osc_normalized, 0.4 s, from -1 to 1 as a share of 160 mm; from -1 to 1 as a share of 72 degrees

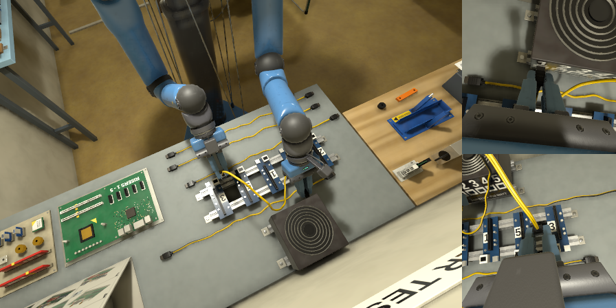R 526 -139 137, 72 0 -70, 0 -100 0, 15. L 668 66 80, 53 0 -85, 1 -100 0, 15. Base. Camera 762 -170 777, -39 11 -91, 41 91 -7

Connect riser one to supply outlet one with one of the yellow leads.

[0.000, 0.000, 0.000, 0.000, 0.000, 0.000, 1.00, 0.087, 0.004, -0.006, 0.001, -0.011, 0.000, 0.99, -0.003, 0.000, 0.000]
